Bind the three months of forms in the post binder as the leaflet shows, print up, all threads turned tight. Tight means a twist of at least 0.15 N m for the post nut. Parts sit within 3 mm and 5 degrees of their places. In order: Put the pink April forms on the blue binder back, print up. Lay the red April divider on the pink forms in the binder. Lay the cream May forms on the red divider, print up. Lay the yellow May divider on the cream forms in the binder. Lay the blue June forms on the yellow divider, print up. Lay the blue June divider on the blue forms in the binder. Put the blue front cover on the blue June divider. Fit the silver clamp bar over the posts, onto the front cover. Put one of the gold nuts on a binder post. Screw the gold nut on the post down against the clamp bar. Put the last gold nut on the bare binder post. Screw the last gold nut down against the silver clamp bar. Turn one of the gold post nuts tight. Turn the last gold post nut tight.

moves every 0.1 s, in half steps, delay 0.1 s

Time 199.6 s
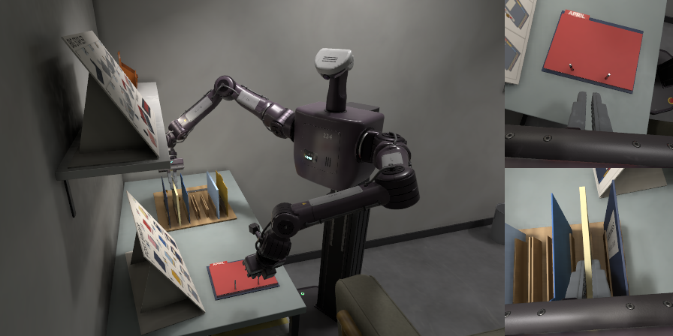C523 R414670594517585451405500468008e475565628 L503678462477585547590500544007e591592441

R514410475473500492500
R520398460468500489500
R524396445464498488500
R526404433464498488500
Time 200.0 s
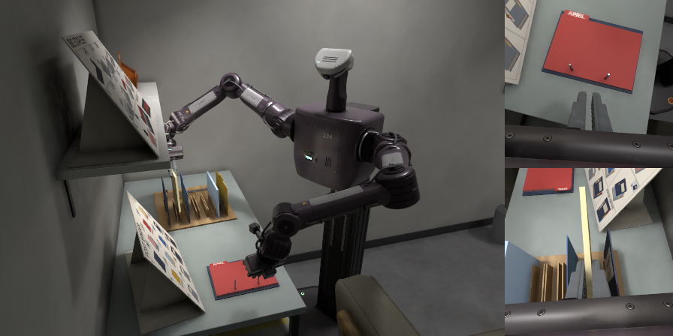C523 R417650587522572434405500468008e481564636 L503678462477585547590500544007e592592441

R531412423465500486500
R539418417465502486500
R544432419468508482500
R551448423473512478500e515544534
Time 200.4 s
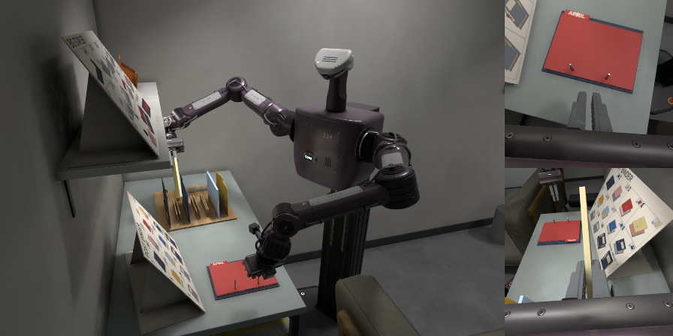C523 R423632570528549418405502469008e486570645 L503678462477585547590500544007e591592441

R555466431479514473500e513538527
R557482440484516470500
R557494446489518468500
R558502452492520469500
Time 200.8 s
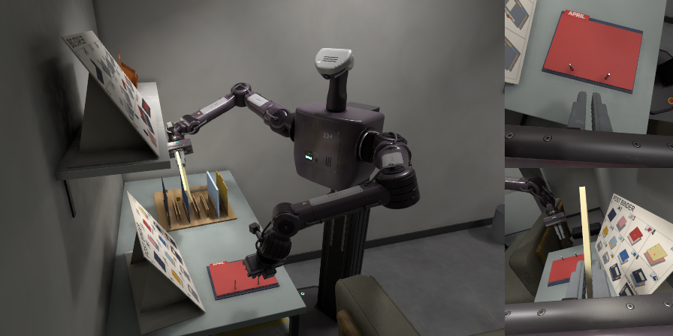C523 R435627555526531408404518479008e491577653 L503678462477585547590500544007e591592441

R556510458494520469500
R554516464497518468500
R554520466497518466500
R554524466497520468500
